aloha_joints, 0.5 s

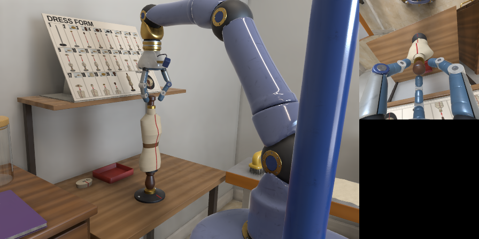R joints 9 31 15 60 -8 90 -54, 587 -7 356, 0 -1 -100, 53 85 -1, 42, tips 0 -29 147, 26 15 147, -25 14 146. Torso joints 464. Base. Camera -236 502 492, 78 -59 -21, -60 -80 4
[0.154, 0.545, 0.254, 1.049, -0.138, 1.564, -0.942, 0.30, 0.000, -0.029, 0.147, 0.026, 0.015, 0.147, -0.025, 0.014, 0.146, 0.464, 0.000, 0.000, 0.000]

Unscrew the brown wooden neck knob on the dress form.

[0.034, 0.532, 0.043, 1.056, -0.029, 1.553, 0.131, 0.30, 0.000, -0.030, 0.146, 0.026, 0.015, 0.146, -0.025, 0.014, 0.146, 0.464, 0.000, 0.000, 0.000]
